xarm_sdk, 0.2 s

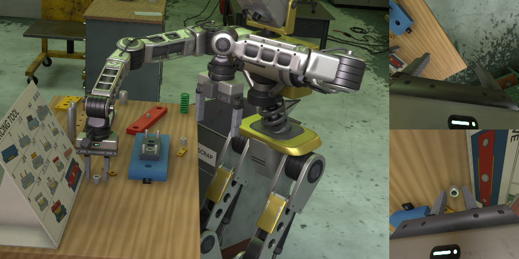R 570 -128 23, 0 0 -100, 73 -69 0, 38. L 446 195 265, 0 0 -100, 0 100 0, 110. Base. Camera 1494 1148 833, -66 -65 -38, -72 69 7
right.set_servo_cartesian([569.9, -128.3, 23.0, 179.9, -0.1, 46.5])
right.set_gripper_position(291)
left.set_servo_cartesian([446.4, 194.5, 264.8, -180.0, 0.0, -179.9])
left.set_gripper_position(850)
base.move(0.0, 0.0, 0.0)

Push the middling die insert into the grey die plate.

right.set_servo_cartesian([569.7, -128.2, 21.2, 179.7, -0.2, 46.5])
left.set_servo_cartesian([446.4, 194.6, 264.7, -180.0, 0.0, -179.9])
